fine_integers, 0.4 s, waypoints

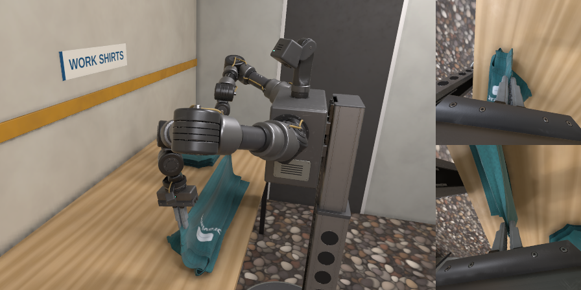R 348 -212 155, -18 0 -98, 98 0 -18, 7. L 342 405 157, -18 0 -98, 98 0 -18, 4. Base. Camera 28 1229 749, 23 -91 -35, -97 -26 3
34824,-21180,15545,-21308,-21282,1886,708,34201,40483,15676,-21338,-21280,1916,415,0,0,0

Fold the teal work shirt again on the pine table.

37005,-21077,12608,-21685,-21665,1172,529,36196,40565,12692,-21692,-21624,1193,0,7,1,2
